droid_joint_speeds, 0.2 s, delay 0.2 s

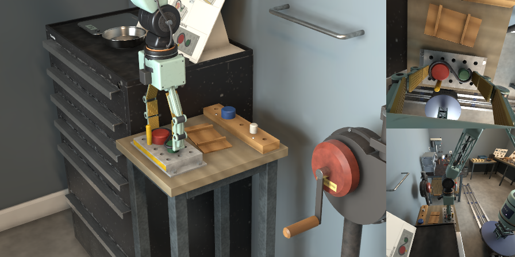R joints 0 44 112 -1 25 1, 745 -1 28, -1 0 -100, 0 -100 0, 133. Torso joints 143. Camera -7 -1423 858, 45 77 -45, 85 -52 -3

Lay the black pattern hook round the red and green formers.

[0.00, 0.05, 0.00, 0.00, -0.06, 0.00, 0.30, 0.000]
